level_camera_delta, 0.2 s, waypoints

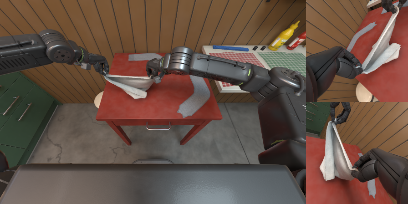R -7 370 380, -14 98 15, -60 -21 77, 1, tips 13 33 103, 17 47 105, 3 47 104, -10 43 102, -24 45 92. L -227 361 392, -1 100 1, -46 0 -89, 0, tips 15 -36 103, 18 -48 105, 3 -49 105, -11 -43 102, -23 -45 92. Base. Head 0 57. Camera 1347, 0 84 54, 100 0 0

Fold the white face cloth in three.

R512427486484503487499t501510496i500492498m500498499r500499500l501499500 L507431479494509502499t499491496i500507497m500504498r500499500l500500500 B500500500 E500500
